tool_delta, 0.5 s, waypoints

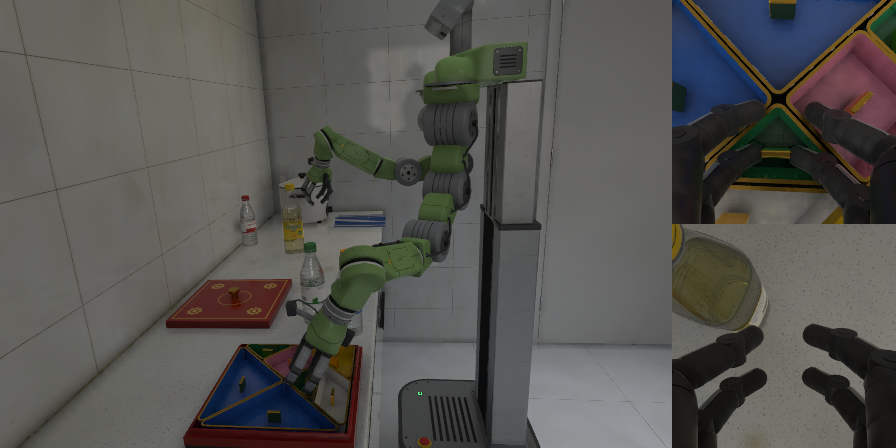R -98 321 1601, -23 91 36, 84 0 54, 27, tips 18 -22 146, 18 22 146, -18 22 146, -18 -22 146. L -97 492 719, -51 86 5, 9 0 100, 27, tips 18 22 146, 18 -22 147, -18 -23 147, -18 12 144. Base. Camera 538, -1 26 97, 100 6 0

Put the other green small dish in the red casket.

R500500500500500500500t500500500i500500500m500500500r500500500 L499500500500500500501t500500500i500499500m500489500r500510499 B500500500
